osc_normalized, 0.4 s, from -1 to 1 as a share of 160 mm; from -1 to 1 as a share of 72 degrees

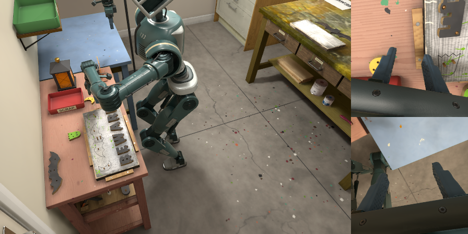R 285 -389 228, 0 0 -100, -1 -100 0, 70. L 401 128 75, -1 0 -100, 15 99 0, 42. Base. Camera 190 1178 1027, -14 -65 -74, -98 20 1

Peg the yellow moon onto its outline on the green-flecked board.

[0.000, 0.000, 0.000, 0.000, 0.000, 0.000, -0.28, 0.303, -0.366, -0.171, -0.002, 0.002, -0.237, 0.24, 0.000, 0.000, 0.000]
